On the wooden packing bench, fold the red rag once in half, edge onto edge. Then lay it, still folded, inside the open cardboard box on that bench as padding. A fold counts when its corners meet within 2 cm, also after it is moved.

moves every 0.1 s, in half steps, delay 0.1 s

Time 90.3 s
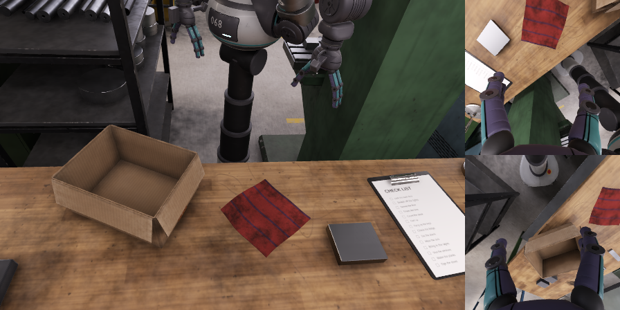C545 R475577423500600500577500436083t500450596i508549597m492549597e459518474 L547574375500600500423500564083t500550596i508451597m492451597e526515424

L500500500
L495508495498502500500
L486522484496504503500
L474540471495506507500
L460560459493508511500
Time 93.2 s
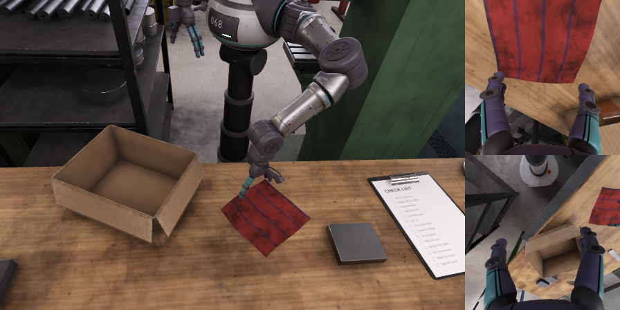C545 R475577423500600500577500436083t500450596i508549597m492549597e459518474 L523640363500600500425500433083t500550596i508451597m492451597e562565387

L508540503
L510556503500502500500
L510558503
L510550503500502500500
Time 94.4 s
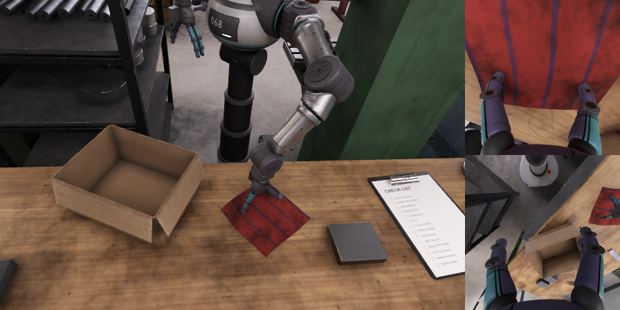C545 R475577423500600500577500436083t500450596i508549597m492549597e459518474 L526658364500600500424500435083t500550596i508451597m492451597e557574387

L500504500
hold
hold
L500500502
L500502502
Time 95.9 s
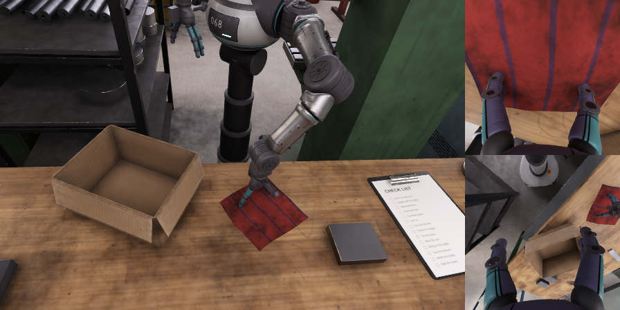C545 R475577423500600500577500436083t500450596i508549597m492549597e459518474 L526659369500600500416500446083t500550596i508450597m492451597e557574387

L497504549500534500500m500501500
L497504549500534502500
L497504549500536502500
L497502549500534500500i500501501
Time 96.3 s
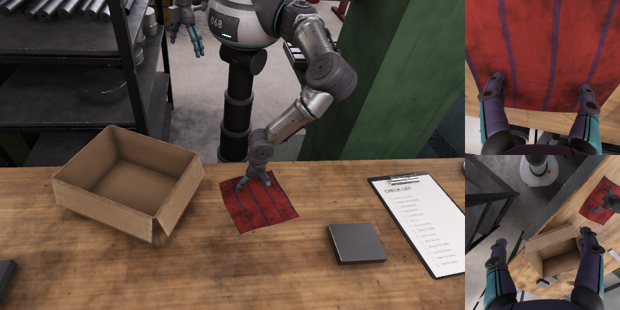C545 R475577423500600500577500436083t500450596i508549597m492549597e459518474 L525659379500600500405500470083t500551596i508451596m492451597e558572387

L495502549500528500500
L495502551500522502500
L496502555500514502500
L495502553
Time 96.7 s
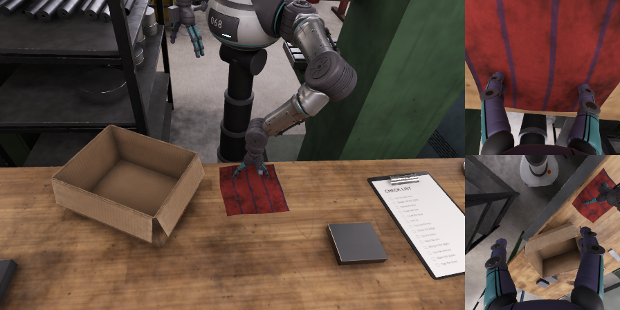C545 R475577423500600500577500436083t500450596i508549597m492549597e459518474 L523659390500600500401500489083t500550596i508450597m492451597e557572387

L496502545t500499500i500502501
L497504537
L497504525
L500502514i500503501
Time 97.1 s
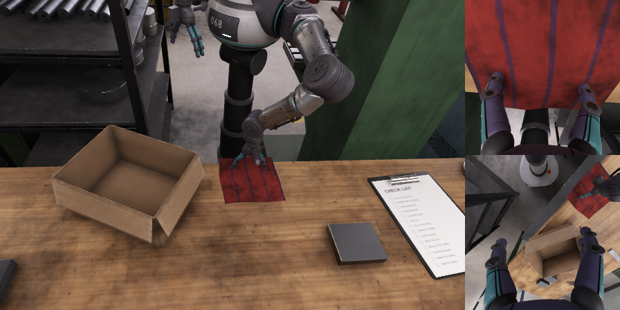C545 R475577423500600500577500436083t500450596i508549597m492549597e459518474 L522659398500600500401500490083t500550596i508450596m492450596e556573387

Lt500500501
hold
Li500503501
L498504502
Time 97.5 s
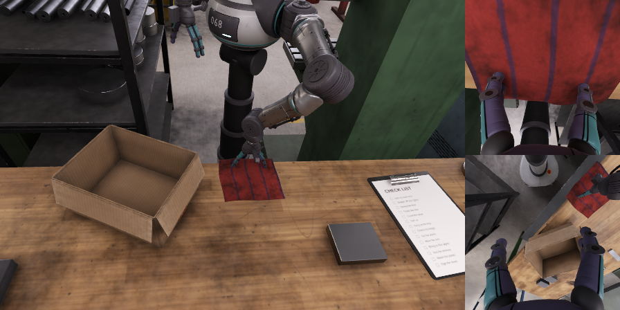C545 R475577423500600500577500436083t500450596i508549597m492549597e459518474 L523659399500600500401500490083t500550597i508450597m492451597e556573387

R500500500
Lt500500499
hold
hold
Li500504502
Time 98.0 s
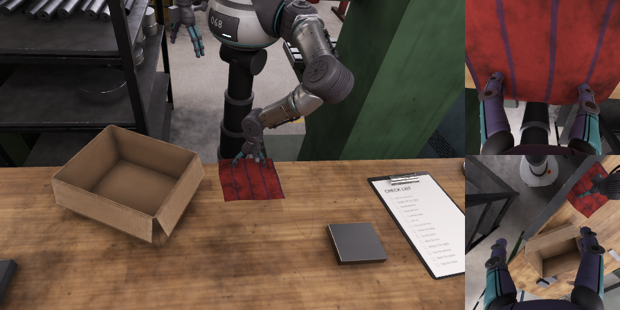C545 R475577423500600500577500436083t500450596i508549597m492549597e459518474 L522659399500600500401500490083t500550596i508450596m492450596e556574387

L502500502500498500500t500498500i500505501m500503501
L502490502500494500500t500494501i500507501m500506501
L504478501500488502500t500494500
L510476501498472502500t500495500i500504500m500504500
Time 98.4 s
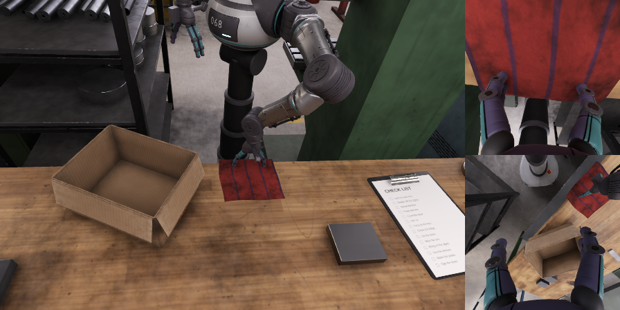C545 R475577423500600500577500436083t500450596i508549597m492549597e459518474 L523658400500600500401500487080t500546596i508455597m492454597e556573387

L518482501496452503500t500496499i500503499m500503499
L521488503496440503500t500497500i500503499m500503499
L523490505496436503500i500499500m500499500
L525492505496436503500t500484502i500513502m500513502
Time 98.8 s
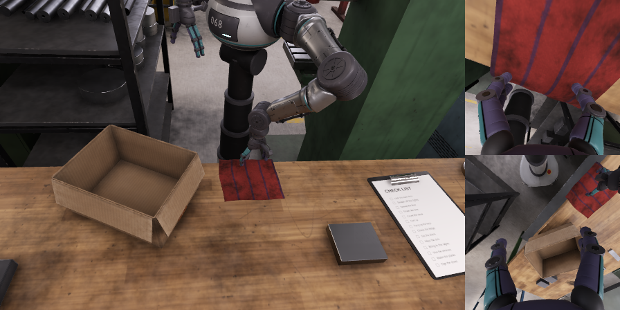C545 R475577423500600500577500436083t500450596i508549597m492549597e459518474 L526654400499600497412498452071t500541596i508460597m492459597e564572388

L525492503496436503500t500501500i500501500m500501500
L523490503497434505500t500496500i500504500m500504500
L523492505495434505500t500506499i500496499m500496499
L518494510488438504500i500497499m500498499
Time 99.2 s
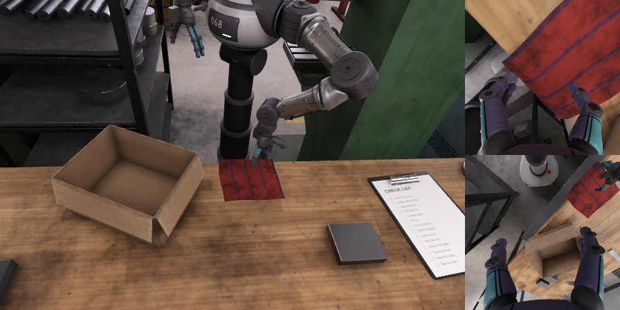C545 R475577423500600500577500436083t500450596i508549597m492549597e459518474 L532652401498600494446494416062t500537597i508463597m492463598e572573391

L513498518482440505500
L506500527475444508500
L501504534467446507500
L495510537458454506500
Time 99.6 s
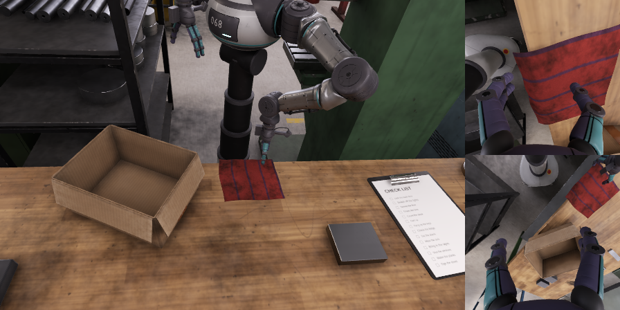C545 R475577423500600500577500436083t500450596i508549597m492549597e459518474 L534652405500597477486478403068t500540596i508461597m492461597e574576393

L495518537452464505500e430584504
L497530533448478503500
L498540527448492501500
L498534516458498500500
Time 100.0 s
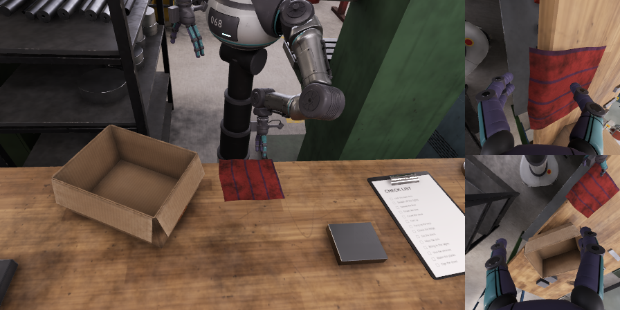C545 R475577423500600500577500436083t500450596i508549597m492549597e459517474 L533657412506583445508445417068t500540596i508461597m492461597e560593394

L499524508471500498500
L500514502486500498500
Le503508506
hold
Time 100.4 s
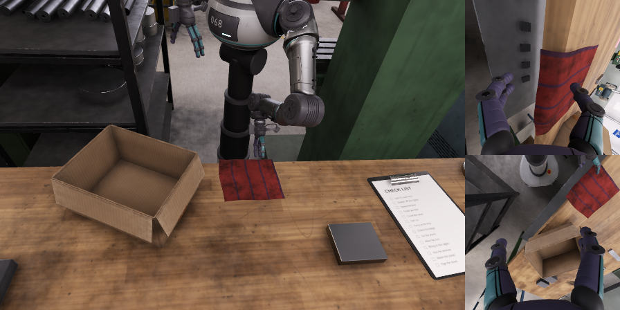C545 R475577423500600500577500436083t500450596i508549597m492549597e459517474 L533661413506572431507430429068t500540596i508461597m492461597e552604399

hold
L501502480500498500500t500498500i500502500m500501500
L503506461500496500500t500495500i500505500m500505500
L502506459i500505500
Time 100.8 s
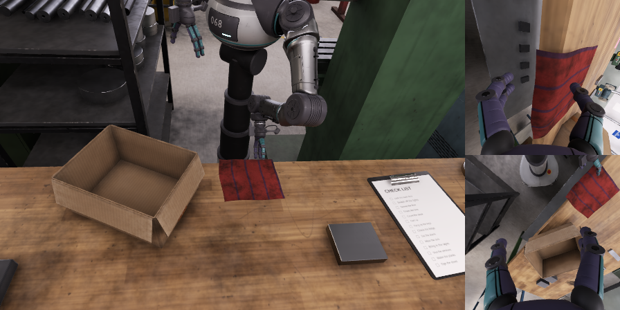C545 R475577423500600500577500436083t500450596i508549597m492549597e459517474 L533662410507572431508430429067t500539596i508461597m492461597e553603399

L503504467i500505500m500505500
L503500479i500505500m500505500
L501496490t500499500i500505500m500505500
L500492498t500498500i500505500m500505500
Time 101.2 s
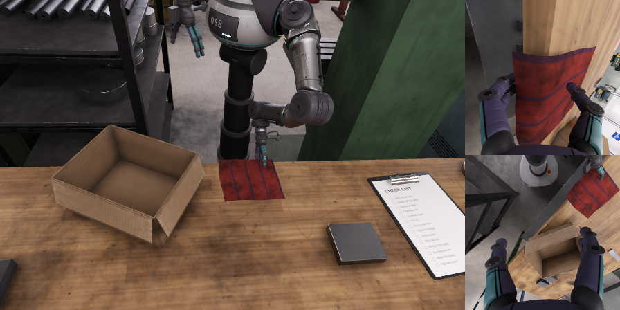C545 R475577423500600500577500436083t500450596i508549597m492549597e459517474 L534662404508572431509430429057t500535596i508467597m492467597e556600397

L500490502t500497500i500505500m500505500
L501492506t500496500i500505500m500505500
L499494508t500496500i500505500m500505500
L499494508t500496500i500505500m500505500
